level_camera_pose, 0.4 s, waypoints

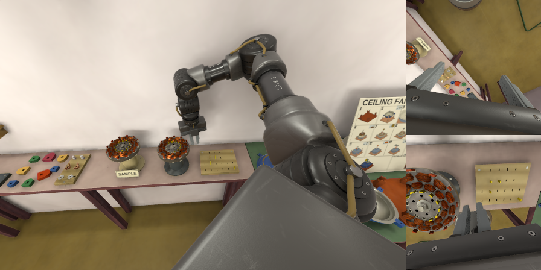R -36 511 504, 8 100 3, 96 -8 25, 14. L -554 192 110, 0 100 0, -69 0 -72, 110. Base. Head -46 43. Camera 691, 0 68 73, 100 0 0
R491628376508600503596492525014 L361548277500600500431500428110 B500500500 E500500

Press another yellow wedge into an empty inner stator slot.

R507646374502600501599498512014
